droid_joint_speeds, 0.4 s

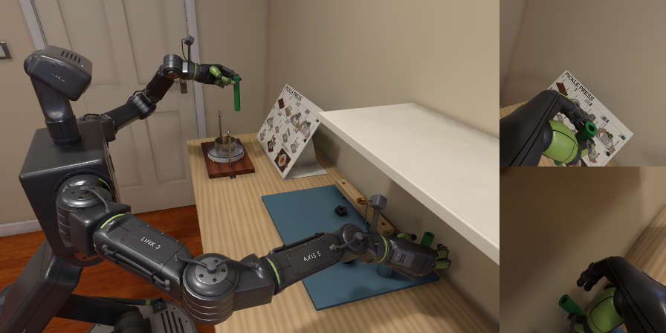R joints 78 58 -81 62 27 -27 140, 726 -522 132, 88 30 -37, 31 -95 -1, 42, tips 15 18 124, 23 75 125, 6 76 125, -10 40 66, -22 39 59. L joints 85 51 -46 114 48 -80 121, 563 197 366, 66 -65 -38, -70 -71 0, 16, tips 14 -31 124, 24 -61 126, 6 -63 124, -10 -43 56, -22 -42 51. Torso joints 350. Base. Camera 143 -807 637, 37 78 -50, 90 -43 -1

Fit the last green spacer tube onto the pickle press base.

[-0.02, -0.17, 0.02, -0.20, -0.03, 0.04, -0.01, 0.66, 0.001, 0.013, 0.000, 0.000, -0.010, 0.000, 0.000, -0.013, 0.000, 0.000, 0.000, 0.000, 0.000, 0.000, 0.000, 0.00, 0.00, 0.00, -0.01, 0.00, 0.00, 0.00, 0.99, 0.000, 0.000, 0.000, 0.000, 0.000, 0.000, 0.000, 0.000, 0.000, 0.000, 0.000, 0.000, 0.000, 0.000, 0.000, 0.000, 0.000, 0.000, 0.000]
